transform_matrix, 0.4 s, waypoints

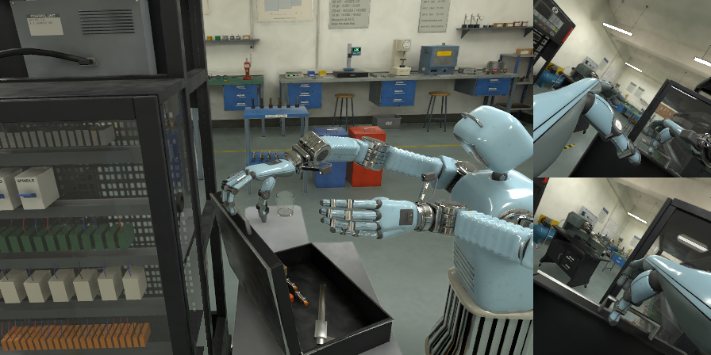R 727 188 415, 22 28 -93, 81 48 33, 66, tips 16 47 128, 25 130 127, 7 130 128, -11 131 123, -28 134 107. L 507 247 460, 84 -52 -16, -55 -78 -31, 108, tips 16 -23 126, 25 -155 127, 7 -155 127, -11 -156 122, -28 -156 103. Camera 593 987 817, 10 -93 -37, -100 -10 -2
right matrix: -0.539 0.813 0.219 0.727 0.833 0.476 0.283 0.188 0.125 0.335 -0.934 0.415; gripper: 0.066; thumb: 0.016 0.047 0.128; index: 0.025 0.130 0.127; middle: 0.007 0.130 0.128; ring: -0.011 0.131 0.123; little: -0.028 0.134 0.107
left matrix: -0.039 -0.546 0.837 0.507 -0.345 -0.779 -0.524 0.247 0.938 -0.309 -0.158 0.460; gripper: 0.108; thumb: 0.016 -0.023 0.126; index: 0.025 -0.155 0.127; middle: 0.007 -0.155 0.127; ring: -0.011 -0.156 0.122; little: -0.028 -0.156 0.103

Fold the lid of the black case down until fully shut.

right matrix: -0.541 0.823 0.175 0.726 0.832 0.492 0.257 0.186 0.125 0.284 -0.950 0.382; gripper: 0.060; thumb: 0.016 0.053 0.128; index: 0.025 0.125 0.127; middle: 0.007 0.127 0.127; ring: -0.011 0.128 0.123; little: -0.028 0.131 0.107
